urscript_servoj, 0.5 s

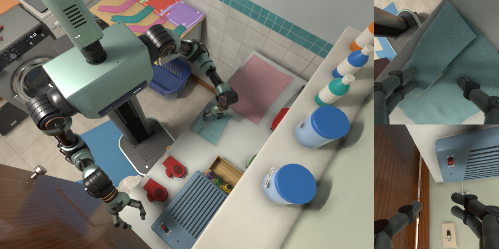R joints -4 12 137 7 -83 -81, 510 -260 1094, 77 0 -64, 0 100 0, 45, tips 0 -32 145, 12 31 146, -12 30 146. L joints -13 42 109 53 -97 -112, 327 358 888, -14 -18 -97, 56 80 -23, 64, tips 0 41 146, 12 -40 146, -12 -41 147. Torso joints 821. Base. Camera 611 -73 2033, -28 24 -93, 64 77 0
servoj([-0.0649, 0.2044, 2.3896, 0.1220, -1.4428, -1.4209]) # right
rq_move(163) # right
set_thumb([0.000, -0.032, 0.145]) # right
set_index([0.012, 0.031, 0.146]) # right
set_middle([-0.012, 0.030, 0.146]) # right
servoj([-0.2275, 0.7297, 1.9069, 0.9178, -1.6886, -1.9464]) # left
rq_move(126) # left
set_thumb([0.000, 0.041, 0.146]) # left
set_index([0.012, -0.040, 0.146]) # left
set_middle([-0.012, -0.041, 0.147]) # left
set_torso([0.821])
set_base([0.000, 0.000, 0.0000])

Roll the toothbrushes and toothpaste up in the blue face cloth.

servoj([-0.0632, 0.2004, 2.3892, 0.1196, -1.4448, -1.4242]) # right
set_index([0.012, 0.031, 0.147]) # right
set_middle([-0.012, 0.031, 0.146]) # right
servoj([-0.2748, 0.7884, 1.9141, 0.9845, -1.5704, -1.6741]) # left
rq_move(119) # left
set_thumb([0.000, 0.044, 0.146]) # left
set_index([0.012, -0.041, 0.147]) # left
set_base([0.000, 0.000, 0.0001])
